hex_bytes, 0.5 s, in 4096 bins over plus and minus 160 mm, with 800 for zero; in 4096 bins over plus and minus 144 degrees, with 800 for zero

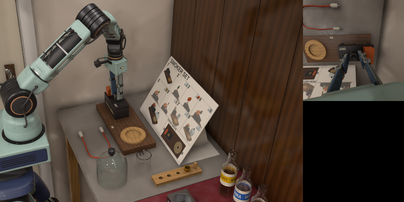R -117 1129 1719, 2 100 1, -60 1 80, 36. Base. Camera 1261, 2 56 83, 100 -3 0

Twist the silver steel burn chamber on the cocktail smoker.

7FD8007FB801800802DAF800800800
